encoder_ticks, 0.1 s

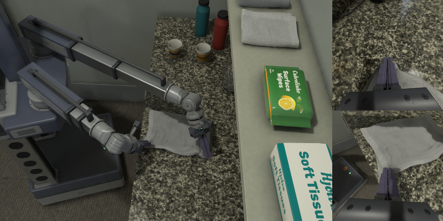R joints 55 35 35 38 -91 88, 440 -469 22, 49 37 -79, 60 -80 1, 2. L joints -46 219 229 21 -58 144, 673 -586 22, 15 -59 -79, -97 -24 0, 2. Torso joints 601. Camera 364 -1160 1174, 14 58 -80, 97 -25 -1
2671,35,35,2479,1016,3055,2,1521,219,229,2286,1392,3690,2,601

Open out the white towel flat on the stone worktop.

2672,34,34,2479,1014,3054,6,1523,222,232,2287,1392,3688,6,601
